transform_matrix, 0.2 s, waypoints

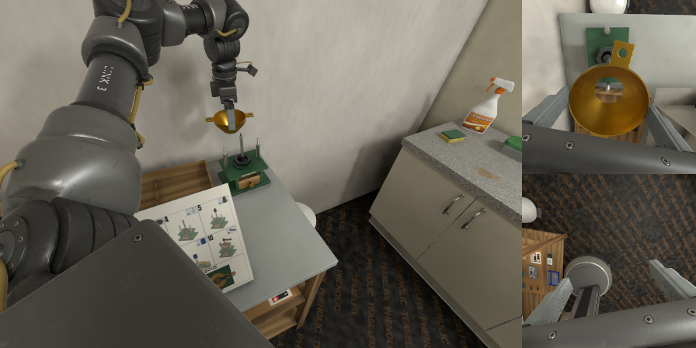R 516 -367 1165, 0 0 -100, 0 -100 0, 110. L 545 582 1123, 0 0 -100, -58 -82 0, 104. Base. Head 42 44. Camera 111 55 1519, 53 48 -70, 67 -74 0
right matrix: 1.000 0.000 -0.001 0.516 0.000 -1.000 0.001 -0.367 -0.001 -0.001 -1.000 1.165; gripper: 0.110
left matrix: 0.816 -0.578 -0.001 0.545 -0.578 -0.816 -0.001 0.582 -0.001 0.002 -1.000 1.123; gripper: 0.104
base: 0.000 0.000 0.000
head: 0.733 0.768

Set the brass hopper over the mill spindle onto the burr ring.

right matrix: 1.000 0.000 -0.001 0.516 0.000 -1.000 0.000 -0.367 -0.001 0.000 -1.000 1.165
left matrix: 0.816 -0.578 -0.002 0.545 -0.578 -0.816 -0.001 0.582 -0.001 0.002 -1.000 1.124; gripper: 0.094
base: 0.000 0.000 0.001
